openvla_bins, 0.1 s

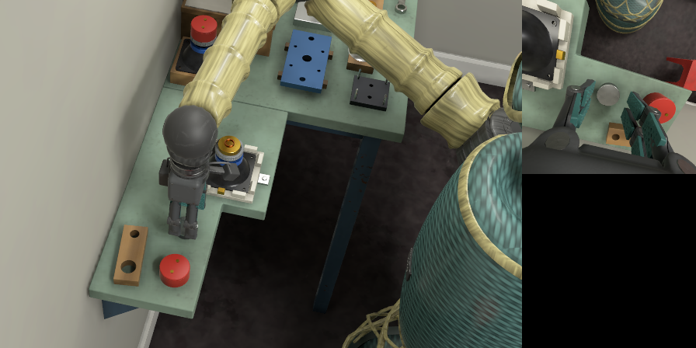R -134 74 1481, -9 61 79, -18 77 -62, 56. Camera 1273, 9 -61 -79

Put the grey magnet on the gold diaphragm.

129 129 128 128 128 128 127
